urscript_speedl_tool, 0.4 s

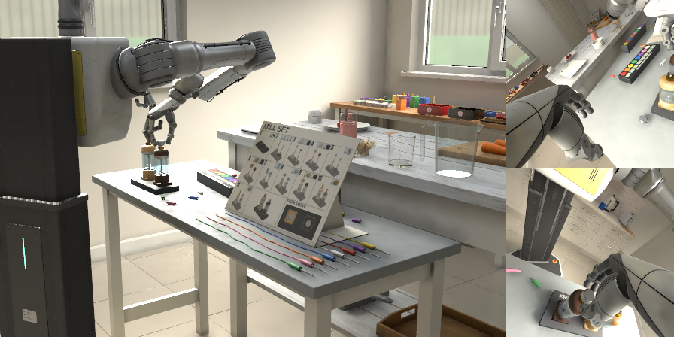R -313 356 2058, 0 100 0, -92 0 -39, 31, tips 15 27 134, 26 74 136, 7 75 135, -11 45 68. L -441 307 2358, 0 100 -3, -99 0 -15, 61, tips 12 -12 134, 25 -89 135, 7 -89 135, -11 -44 71. Base. Camera 529, 0 22 98, 100 0 0

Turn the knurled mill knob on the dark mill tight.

speedl(in_tool([-0.001, 0.002, 0.001, 0.01, 0.00, -1.88]), a=5) # right
rq_move(178) # right
set_thumb([0.000, 0.000, 0.000]) # right
set_index([0.000, 0.000, 0.000]) # right
set_middle([0.000, 0.000, 0.000]) # right
set_ring([0.000, -0.003, 0.004]) # right
speedl(in_tool([-0.002, 0.001, 0.001, 0.00, 0.00, 0.00]), a=5) # left
rq_move(106) # left
set_thumb([0.000, 0.000, 0.000]) # left
set_index([0.000, 0.000, 0.000]) # left
set_middle([0.000, 0.000, 0.000]) # left
set_ring([0.000, 0.000, 0.000]) # left
set_base([0.000, 0.000, 0.000])
